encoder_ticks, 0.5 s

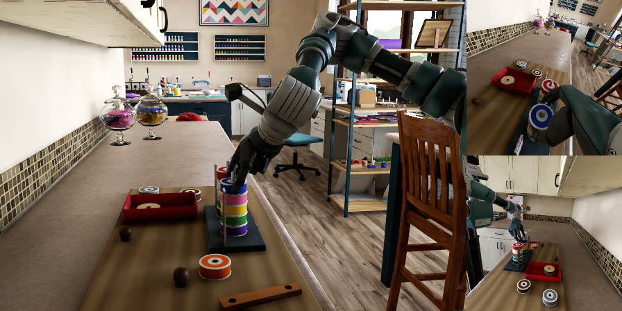R joints 119 16 -116 109 -101 94 -11, 537 -26 133, 39 12 -91, 29 -96 0, 49, tips 15 13 125, 24 77 126, 6 77 125, -10 42 56, -22 42 51. Torso joints 685. Base. Camera 373 745 366, 21 -95 -22, -98 -21 0
3403,2229,726,3288,904,3122,1924,49,15,13,125,24,77,126,6,77,125,-10,42,56,-22,42,51,685,0,0,2048

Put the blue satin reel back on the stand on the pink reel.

3408,2231,730,3287,911,3125,1918,53,16,12,125,24,79,126,6,79,126,-10,41,57,-21,42,51,684,0,0,2048
